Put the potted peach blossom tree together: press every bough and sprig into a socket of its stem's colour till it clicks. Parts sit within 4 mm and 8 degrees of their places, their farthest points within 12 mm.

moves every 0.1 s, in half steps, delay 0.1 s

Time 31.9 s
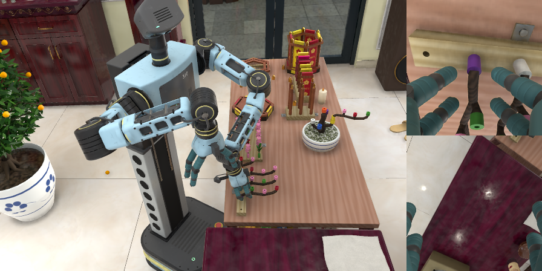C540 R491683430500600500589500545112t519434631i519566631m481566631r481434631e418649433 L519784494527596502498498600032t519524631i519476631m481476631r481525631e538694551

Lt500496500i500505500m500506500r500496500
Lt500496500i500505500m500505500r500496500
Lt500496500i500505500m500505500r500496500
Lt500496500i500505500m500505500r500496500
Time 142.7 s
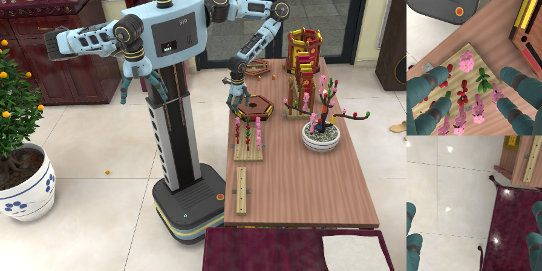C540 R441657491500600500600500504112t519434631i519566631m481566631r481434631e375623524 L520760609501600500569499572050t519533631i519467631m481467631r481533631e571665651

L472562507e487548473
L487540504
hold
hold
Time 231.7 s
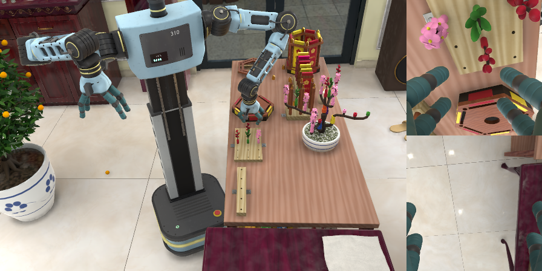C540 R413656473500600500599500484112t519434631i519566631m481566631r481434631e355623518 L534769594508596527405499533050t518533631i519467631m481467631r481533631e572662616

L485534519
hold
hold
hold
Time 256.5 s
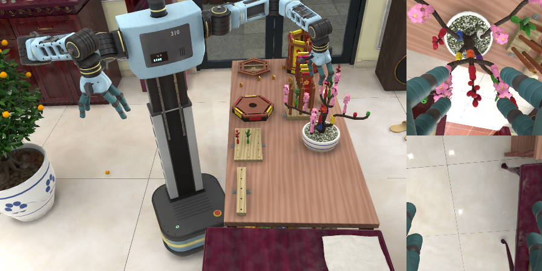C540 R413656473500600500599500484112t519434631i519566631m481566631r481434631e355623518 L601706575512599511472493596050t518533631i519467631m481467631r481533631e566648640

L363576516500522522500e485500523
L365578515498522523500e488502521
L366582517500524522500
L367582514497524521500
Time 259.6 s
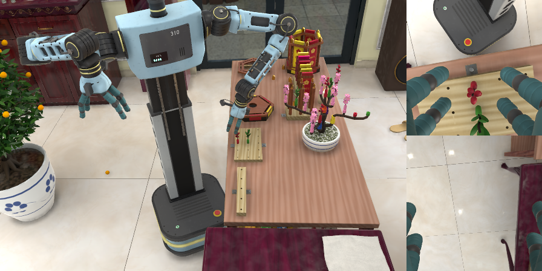C540 R413656473500600500599500484112t519434631i519566631m481566631r481434631e355623518 L513768583474596508527500596050t518533631i519467631m481467631r481533631e572664614

L499522503t500495500i500505500m500505500r500495500
L499544503500502500500
L499568503t500495500m500505500
L498578501t500495500i500505500m500505500r500495500
L498578501t500495500i500505500m500505500r500495500
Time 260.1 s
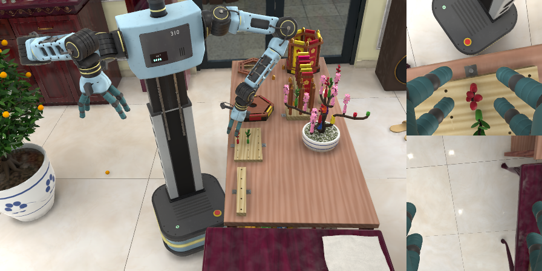C540 R413656473500600500599500484112t519434631i519566631m481566631r481434631e355623518 L513774583474596508528500596042t518529631i519471631m481471631r481529631e572667610

L498568501t500495500i500505500m500505500r500495500
L499552503t500495500i500505500m500505500r500495500
L501536502t500495500i500505500m500505500r500495500
L501522502t500495500i500505500m500505500r500495500
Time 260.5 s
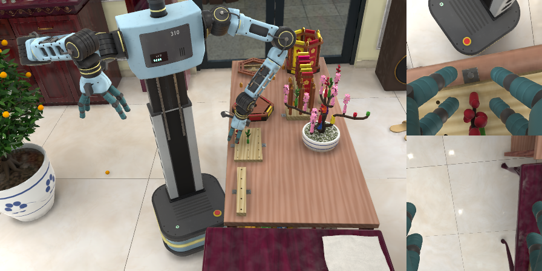C540 R413656473500600500599500484112t519434631i519566631m481566631r481434631e355623518 L513786583473596508528499596029t518522631i519477631m481477631r481523631e569675603

Lt500495500i500505500m500505500r500495500
Lt500495500i500505500m500505500r500495500
Lt500495500i500505500m500505500r500495500
Lt500495500i500505500m500505500r500495500
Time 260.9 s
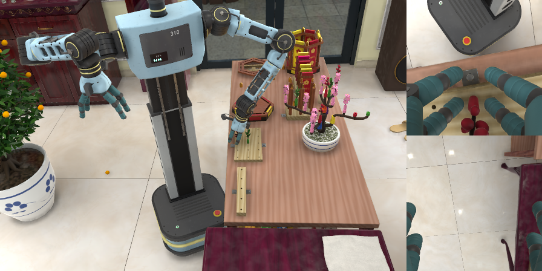C540 R413656473500600500599500484112t519434631i519566631m481566631r481434631e355623518 L513788583474596508528500596019t518517631i519482631m481482631r481518631e569675603

Lt500495500i500505500m500505500r500495500
Lt500495500i500505500m500505500r500495500
Lt500495500i500505500m500505500r500495500
Lt500495500i500505500m500501500r500501500
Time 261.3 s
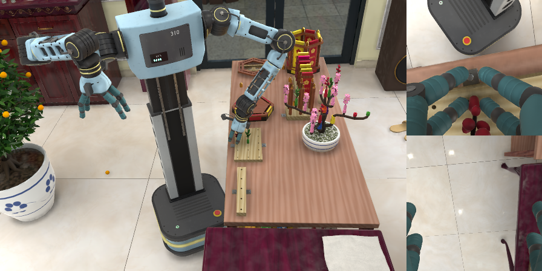C540 R413656473500600500599500484112t519434631i519566631m481566631r481434631e355623518 L513788583474596508528500596008t518511631i519487631m481487631r481513631e569675603

Lt500495500i500505500m500499500r500501500
Li500505500
Lt500499500i500503500m500502500r500499500
L498486501t500495498i500507497m500510497r500491497
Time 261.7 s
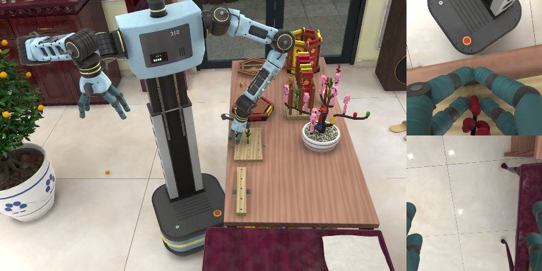C540 R413656473500600500599500484112t519434631i519566631m481566631r481434631e355623518 L513788583474596508528500596000t518506632i519492631m481487632r481514631e569675603

L498464501t500496498i500505498m500508498r500493498
L498432501r500493498
L499404503t500496498m500506498
L513386498501492497500i500505498
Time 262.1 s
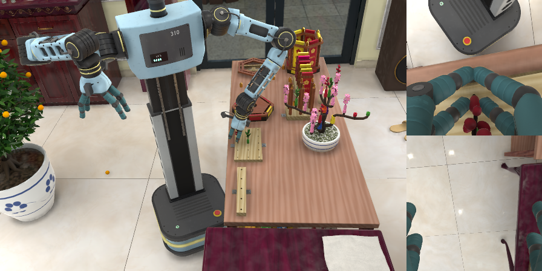C540 R413656473500600500599500484112t519434631i519566631m481566631r481434631e355623518 L513784583474596508528500596000t518505631i519493631m481489631r481512631e570673605

L536380496502478495500
L560384491505462491500
L582392486507448488500t500497499i500504498
L597402484509438487500
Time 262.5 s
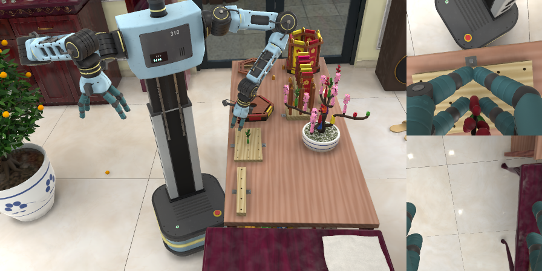C540 R413656473500600500599500484112t519434631i519566631m481566631r481434631e355623518 L520763582476597506515498599000t518505631i519493631m481489632r481512631e572658623

L607408481509432487500
L613410480506430486500e468456589
L615412479506430486500e465470579
L615414479505430487500i500504498e465478570
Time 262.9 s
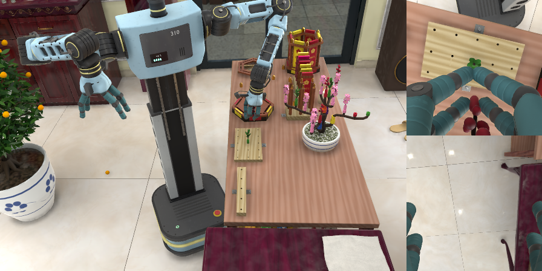C540 R413656473500600500599500484112t519434631i519566631m481566631r481434631e355623518 L537748578482598502478494597000t518505631i519492631m481489632r481512631e567649637

L616416479503430487500e470488553
L617418480501430488500t500498499e475494539
L621418479501428488500e482500527
L621418479499428489500
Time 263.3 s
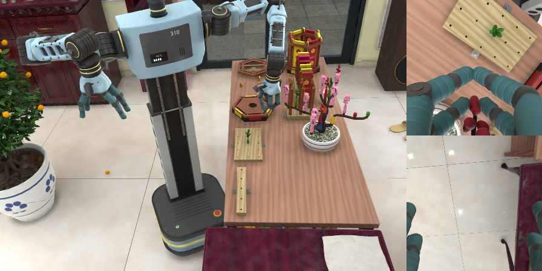C540 R413656473500600500599500484112t519434631i519566631m481566631r481434631e355623518 L556735574488599498443495582000t518505631i519492631m481489632r481512631e562648645

L620418477499428489500t500498498
L619420479497430488500
L619422479497430488500i500503498
L618422478496430491500
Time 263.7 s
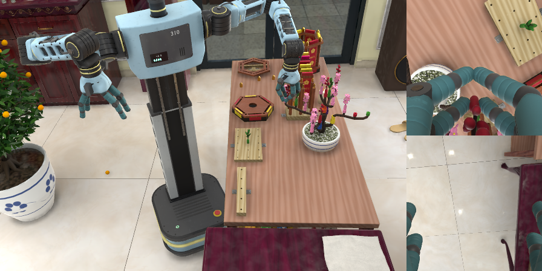C540 R413656473500600500599500484112t519434631i519566631m481566631r481434631e355623518 L575722571495600495415499553000t518506630i519493631m481489632r481512631e562648646

L620422477494428492500
L620424477492428493500
L621426479489430492500
L623428478489430492500
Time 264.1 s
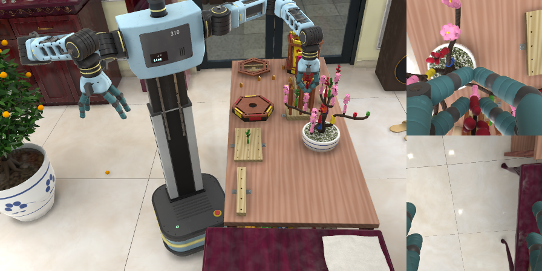C540 R413656473500600500599500484112t519434631i519566631m481566631r481434631e355623518 L593712567501600491402503522000t518505630i519492630m481489632r481512631e564648643

L623428478488430493500
L625432477488430495500
L626436476487430495500
L628444475485430496500
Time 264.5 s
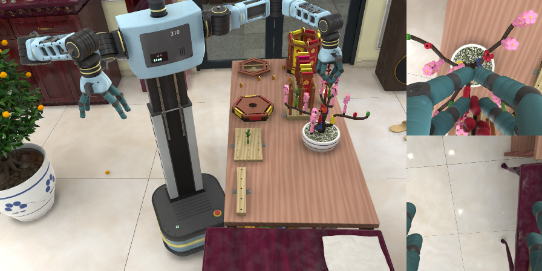C540 R413656473500600500599500484112t519434631i519566631m481566631r481434631e355623518 L613700564508599487402505483000t518505630i519492630m481489632r481512631e568648635

L630452474484430495500
L625480477484432495500
L608520480485436496500
L580566485486448498500
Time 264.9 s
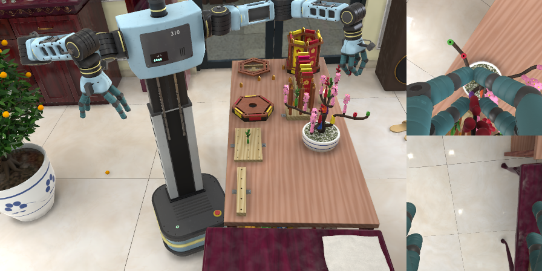C540 R413656473500600500599500484112t519434631i519566631m481566631r481434631e355623518 L634693559514598483416503447000t518505630i519492630m481489632r481512631e572649622

L547604492489464496500
L521626498494480496500
L506636504
L500632504e502522481
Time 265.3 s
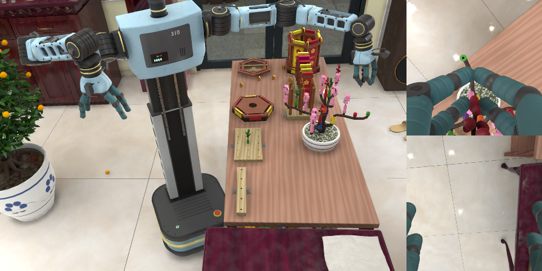C540 R413656473500600500599500484112t519434631i519566631m481566631r481434631e355623518 L645706557518596481431499428000t518505630i519492630m481489632r481512631e573651614

L497620504
L497600504501500497500
L497578504
L497554504
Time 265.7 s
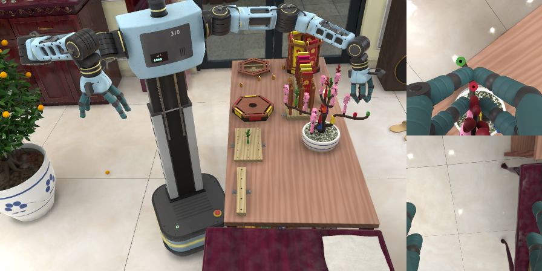C540 R413656473500600500599500484112t519434631i519566631m481566631r481434631e355623518 L645726557519596481432499427000t518505630i519492630m481489632r481512631e573655611

hold
hold
hold
hold
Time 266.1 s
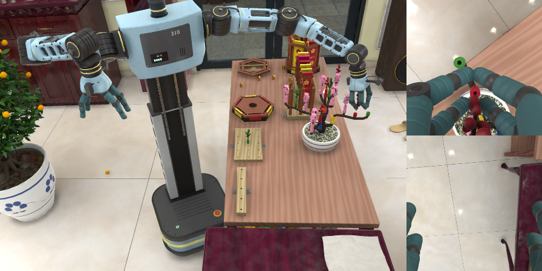C540 R413656473500600500599500484112t519434631i519566631m481566631r481434631e355623518 L645733558520596481432500427000t518505630i519492630m481489632r481512631e573657609

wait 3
L496496500
L494496501
hold
hold
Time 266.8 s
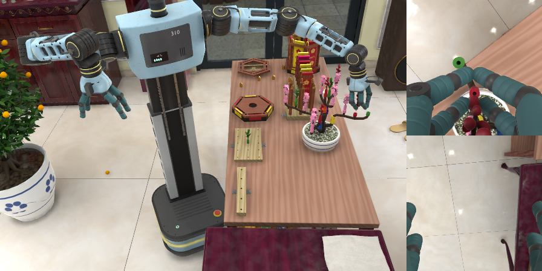C540 R413656473500600500599500484112t519434631i519566631m481566631r481434631e355623518 L645733557520596481432500427000t518505630i519492630m481489632r481512631e573657609

hold
L498504501498500501500
L498512501497500504500
L498520501
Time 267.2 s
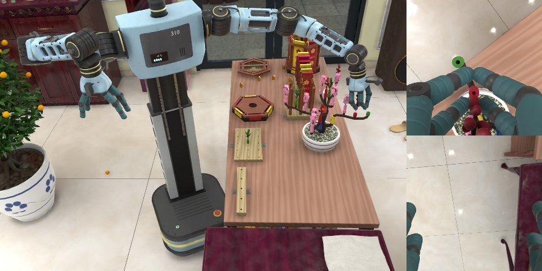C540 R413656473500600500599500484112t519434631i519566631m481566631r481434631e355623518 L645734557520596481432499427000t518505630i519492630m481489632r481512631e573657609

L496524502
L499532503
L498538501
L498530501
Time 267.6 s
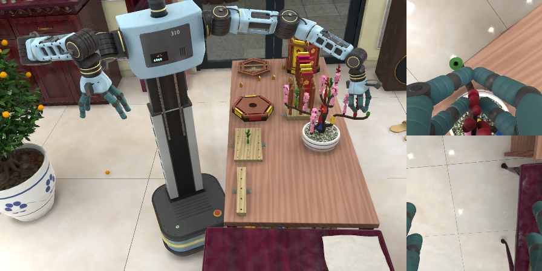C540 R413656473500600500599500484112t519434631i519566631m481566631r481434631e355623518 L645738557518596480432498427000t518505630i519492630m481489632r481512631e573659607

hold
hold
hold
L498500501
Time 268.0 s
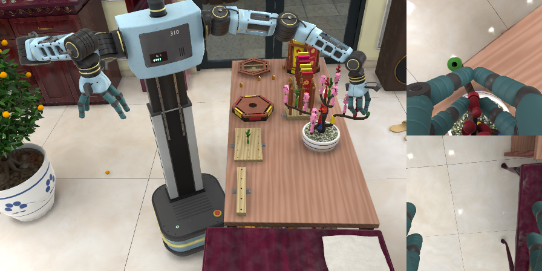C540 R413656473500600500599500484112t519434631i519566631m481566631r481434631e355623518 L645740557518596480432498427000t518505630i519492630m481488631r481512631e573661604

L496494502
L496492502
hold
hold
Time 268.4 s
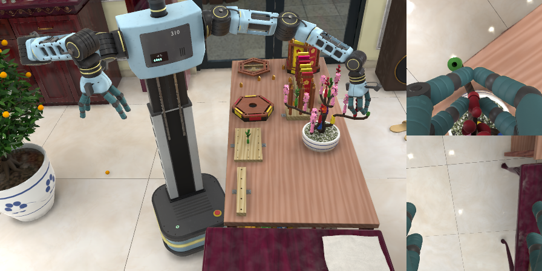C540 R413656473500600500599500484112t519434631i519566631m481566631r481434631e355623518 L645740557518596480432498427000t518505630i519492630m481488632r481512631e573661605

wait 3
L496494502
L496492502
hold
hold
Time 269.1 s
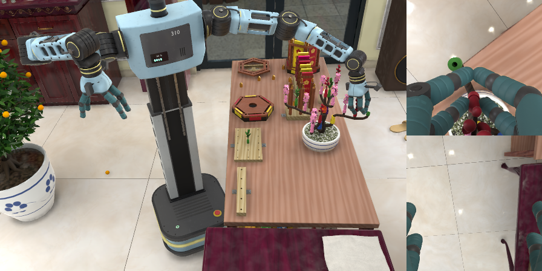C540 R413656473500600500599500484112t519434631i519566631m481566631r481434631e355623518 L645739557518596480432498427000t518505630i519492630m481488632r481512631e573660606

hold
Lt500501500i500500499m500504498r500496498
Lt500513501i500489501m500494499r500506499
Lt500524502i500477502m500483500r500517500
Lt500526501i500475501m500480500r500520500
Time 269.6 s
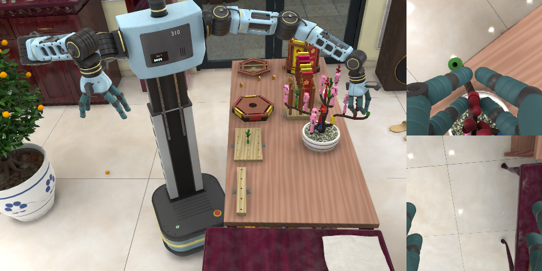C540 R413656473500600500599500484112t519434631i519566631m481566631r481434631e355623518 L645739557518596480432498427008t518512631i519488630m481486631r481514631e573660606

Lm500483500
hold
hold
Li500499500
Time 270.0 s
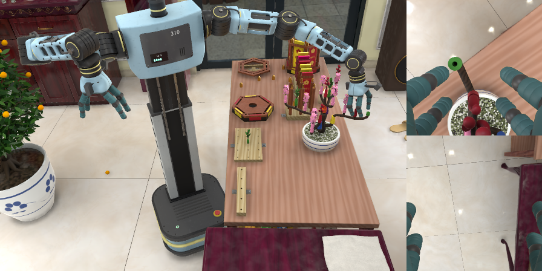C540 R413656473500600500599500484112t519434631i519566631m481566631r481434631e355623518 L645739557518596480432498427051t518534632i519466631m481467631r481532631e573660606

L496484502
L496460502t500499500i500501500
L496430502
L496400502
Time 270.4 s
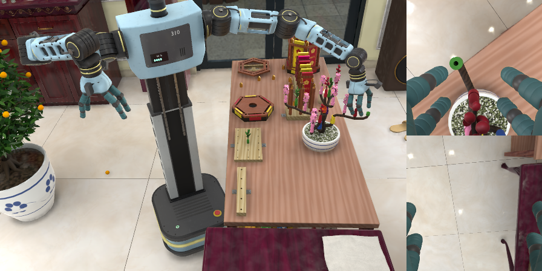C540 R413656473500600500599500484112t519434631i519566631m481566631r481434631e355623518 L645736557518596480432498427051t518534632i519466631m481467631r481533631e573659607

L496376502
L496362502
L496354502500502500500
L495352503502504499500
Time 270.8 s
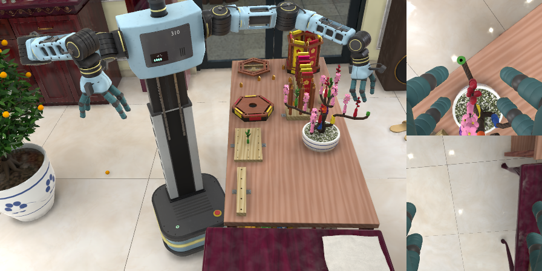C540 R413656474500600500599500484112t519434631i519566631m481566631r481434631e355623518 L645714557518596480431498427050t518533632i519467631m481467631r481533631e573652614

L476368505508512498500
L440394509515522495500
L403434516522530494500
L376476521523534493500
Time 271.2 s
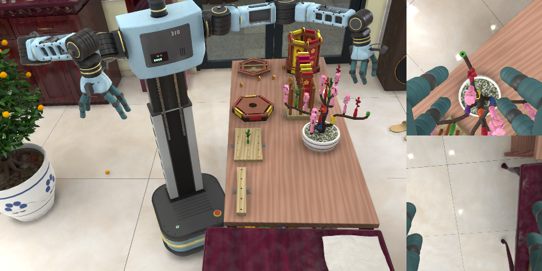C540 R413656473500600500599500484112t519434631i519566631m481566631r481434631e355623518 L640697558519597483426503433050t518533632i519467631m481467631r481533631e573650617

L364512522524536495500
Re502500499 L359538522525536497500e479504566
L359552522526538498500
L361560521527538500500
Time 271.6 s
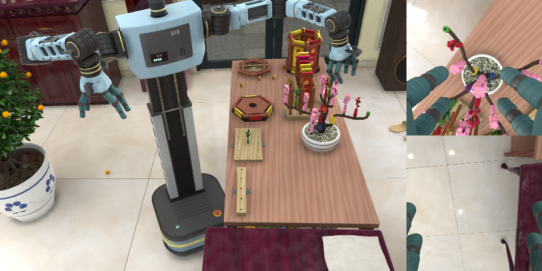C540 R413656474500600500599500484112t519434631i519566631m481566631r481434631e355623518 L620698561521597493415514449050t518533632i519467631m481467631r481533631e570648630

L363566520527538500500
L364568522528538502500
L366570521526538503500
L366572521527536505500
